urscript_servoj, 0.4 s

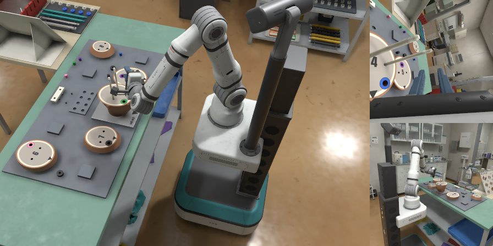R joints -41 14 128 -80 84 67, 484 84 250, 59 -78 -19, -9 -30 95, 26. Torso joints 415. Base. Camera 4 1051 1293, 14 -59 -79, -96 -26 3
servoj([-0.7240, 0.2497, 2.2384, -1.3915, 1.4672, 1.1678])
rq_move(195)
set_torso([0.415])
set_base([0.000, 0.000, 0.0000])

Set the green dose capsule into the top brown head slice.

servoj([-0.5234, 0.1911, 2.0459, -1.2270, 1.3856, 1.0149])
set_base([0.000, 0.000, -0.0002])
